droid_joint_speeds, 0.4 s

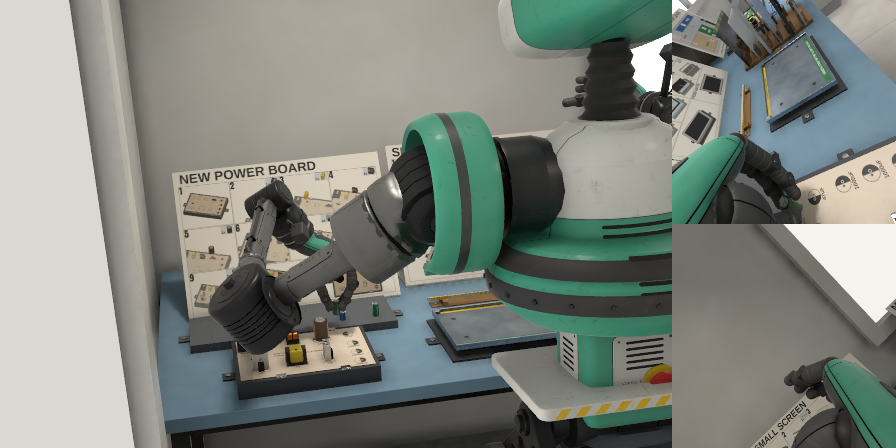R joints 19 17 5 133 33 -55 80, 528 -167 1207, 56 82 -5, 82 -56 11, 96, tips 15 -12 123, 21 106 124, 4 106 125, -13 107 122, -28 104 102. L joints 29 51 -17 93 87 -85 -63, 469 291 888, 1 2 -100, -21 98 2, 4, tips 15 -36 124, 24 -55 125, 6 -55 125, -10 -41 57, -22 -41 52. Torso joints 276. Base. Camera -990 482 1505, 94 -13 -31, -16 -99 -6

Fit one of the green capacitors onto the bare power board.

[0.00, 0.00, 0.00, 0.00, 0.00, 0.00, 0.00, 0.00, 0.000, 0.000, 0.000, 0.000, 0.000, 0.000, 0.000, 0.000, 0.000, 0.000, 0.000, 0.000, 0.000, 0.000, 0.000, -0.18, 0.08, -0.12, 0.24, 0.17, -0.34, -0.74, 1.00, 0.000, 0.000, 0.000, 0.000, 0.000, 0.000, 0.000, 0.000, 0.000, 0.001, -0.004, -0.002, -0.001, -0.003, -0.003, 0.000, 0.000, 0.000, 0.000]
